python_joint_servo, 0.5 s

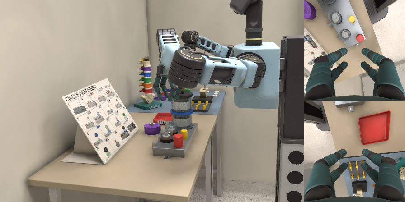R joints 63 75 -39 127 -81 113 -123, 361 -297 220, 1 1 -100, 99 -11 1, 33, tips 19 -25 131, 19 25 131, -19 25 131, -19 -25 131. L joints 104 57 -80 125 -71 102 -138, 363 179 240, 1 -1 -100, -88 48 -1, 31, tips 19 23 131, 19 -23 131, -19 -24 131, -19 24 131. Torso joints 700. Base. Camera 69 1327 506, 29 -93 -23, -96 -29 -5
right.servo_j([1.094, 1.306, -0.689, 2.215, -1.417, 1.964, -2.142])
right.gripper.move(0.033)
right.move_thumb(0.019, -0.025, 0.131)
right.move_index(0.019, 0.025, 0.131)
right.move_middle(-0.019, 0.025, 0.131)
right.move_ring(-0.019, -0.025, 0.131)
left.servo_j([1.809, 0.998, -1.394, 2.182, -1.245, 1.784, -2.410])
left.gripper.move(0.031)
left.move_thumb(0.019, 0.023, 0.131)
left.move_index(0.019, -0.023, 0.131)
left.move_middle(-0.019, -0.024, 0.131)
left.move_ring(-0.019, 0.024, 0.131)
torso.move(0.700)
base.move(0.000, 0.000, 0.000)

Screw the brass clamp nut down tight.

right.servo_j([1.092, 1.305, -0.691, 2.215, -1.421, 1.963, -2.143])
right.gripper.move(0.034)
right.move_thumb(0.018, -0.026, 0.130)
right.move_index(0.019, 0.026, 0.131)
right.move_middle(-0.019, 0.024, 0.131)
right.move_ring(-0.019, -0.024, 0.131)
left.servo_j([1.756, 1.373, -1.399, 2.213, -1.324, 1.822, -2.666])
left.move_index(0.019, -0.023, 0.132)
torso.move(0.701)
